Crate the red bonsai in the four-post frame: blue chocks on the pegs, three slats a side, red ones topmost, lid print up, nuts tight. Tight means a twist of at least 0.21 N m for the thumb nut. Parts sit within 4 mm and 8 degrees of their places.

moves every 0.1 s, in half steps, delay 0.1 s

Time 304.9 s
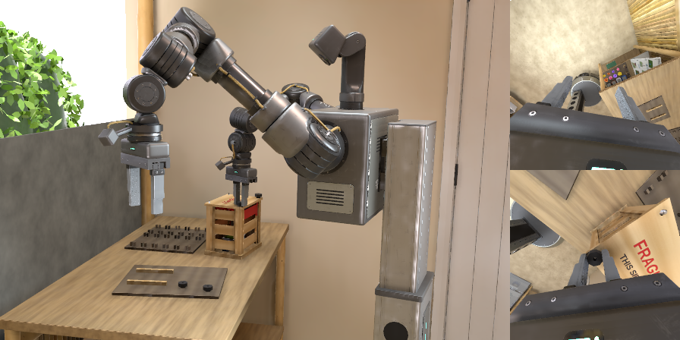C509 R490610746500600500429500570026e538519778 L450565524501600500438501578080e463479584

hold
R500498500500514500500e499492496
R500498500500526500500
R502498499500532500500
R502498499500528500500
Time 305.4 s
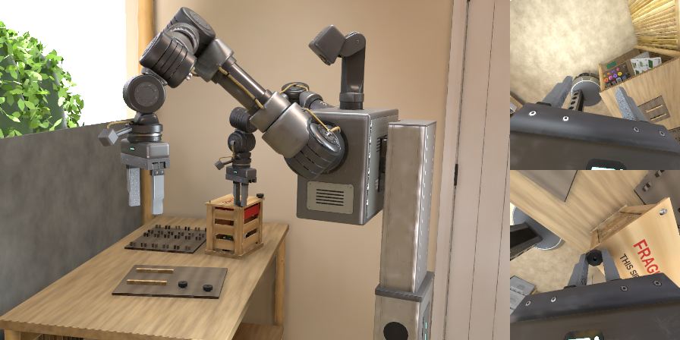C509 R490610746499600500437500578026e538518778 L450565524501600500438501578080e463480584

R500498500500518500500
hold
hold
hold
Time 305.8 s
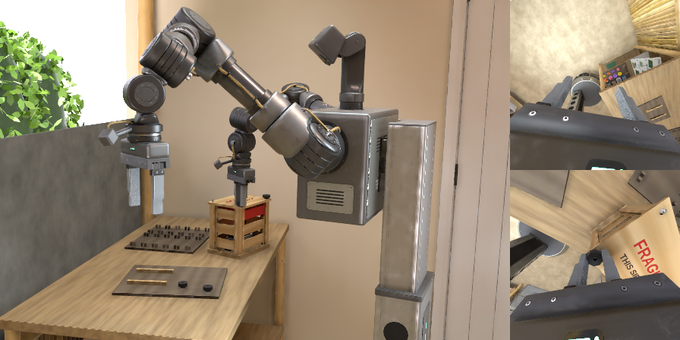C509 R490610746499600500445500583026e537519778 L450565524501600500438501578080e463479584

hold
R502498499500506500500
R502498499500512500500
R502498499500514500500
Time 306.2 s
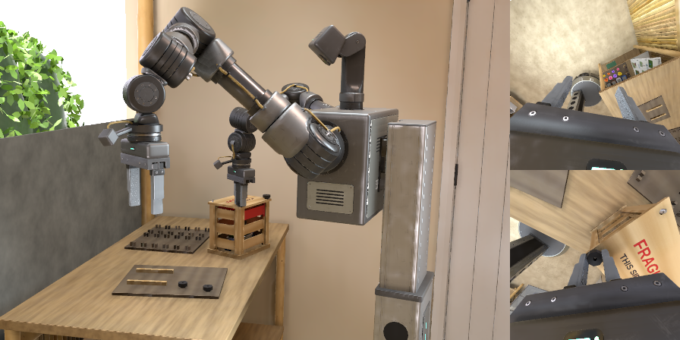C509 R490610746499600500448500585026e538519778 L450565524501600500438501578080e463479584

R502498499500512500500
R500498500500508500500
hold
hold
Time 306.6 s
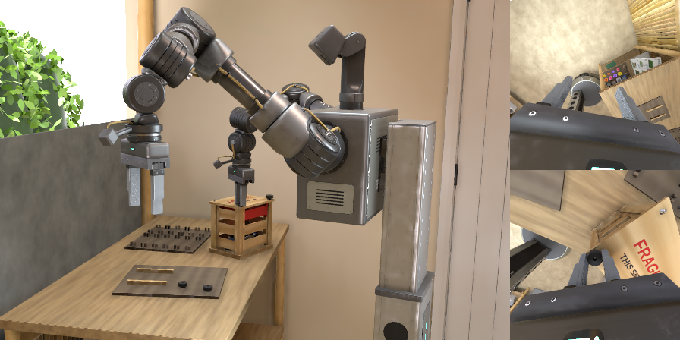C509 R490610746499600500452500588026e537519778 L450565524501600500438501578080e463479584

hold
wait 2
R502502499500506500500
R502506499500512500500
R502512499500518500500
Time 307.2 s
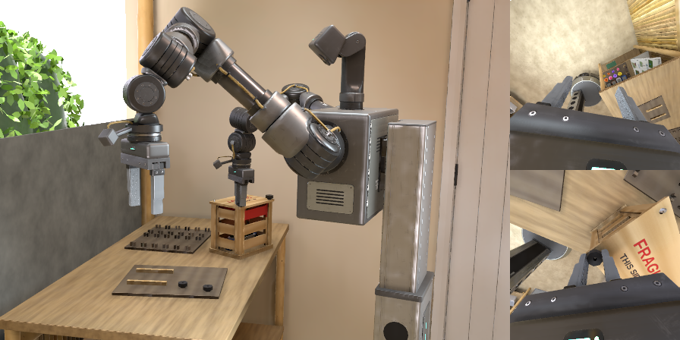C509 R490610746499600500455500589026e538519778 L450565524501600500438500578080e463479584

R500516500500520500500
R500516500500516500500
hold
hold
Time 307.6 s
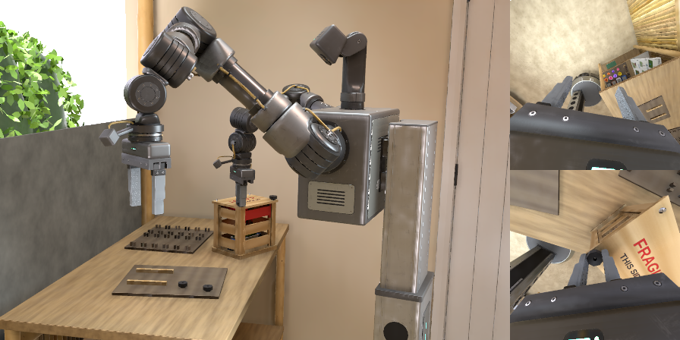C509 R490610746499600500462499593026e537520778 L450565523500600500438500578080e462479584

hold
hold
R499502503500500500512
hold
hold
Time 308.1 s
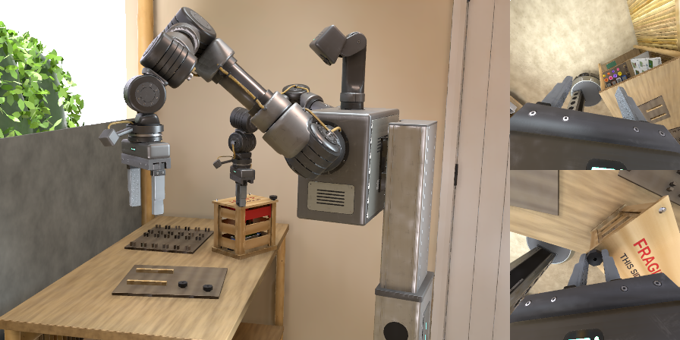C509 R490610746499600500462499593027e538520778 L450565524501600500438500578080e463480584

R498502501
hold
R500488496500502500500e500482496
R500470489499504498500e499460487
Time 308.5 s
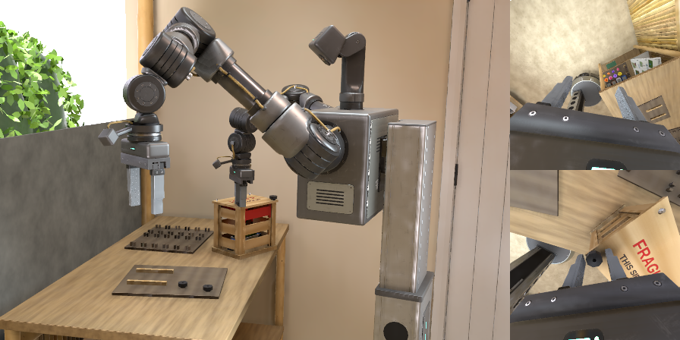C509 R490610746499600500463499593038e537519778 L450565524501600500438501578080e463479584

R493464464e484458476
R484474429500502500497e460474462
R475488400500500500497e440486450
R473494390e432492440
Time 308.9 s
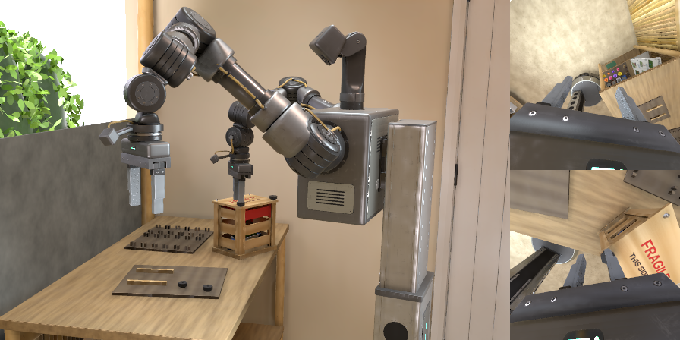C509 R487604734499600500464500593035e530513770 L450565524501600500438501578080e463479584

R473500390500502500500e430498433
R476504391e433500431
R477514393e434508427
R475524394e434516422
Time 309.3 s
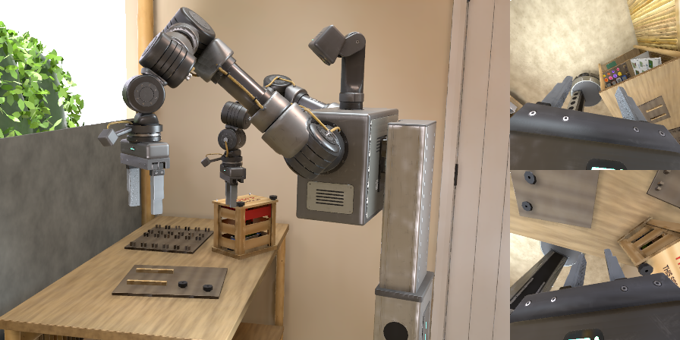C509 R482605711500600500465499594035e516513756 L450565524501600500438501578080e463480584

R474534397
R475544400498502501500
R477556406
R479564412
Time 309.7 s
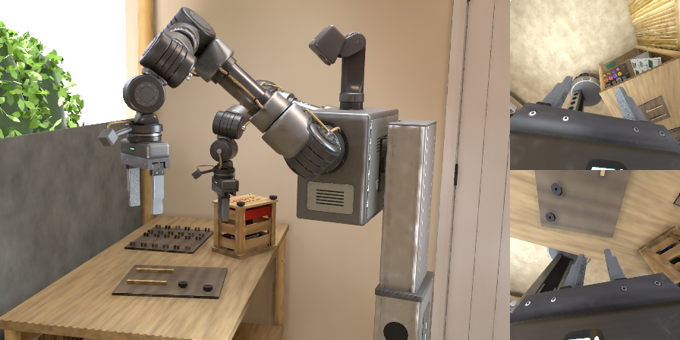C509 R477614691500600500466500594035e504520740 L450565524501600500438501578080e463480584

R481570415500500500500
R481572417e461552414
R481574417
R480574418
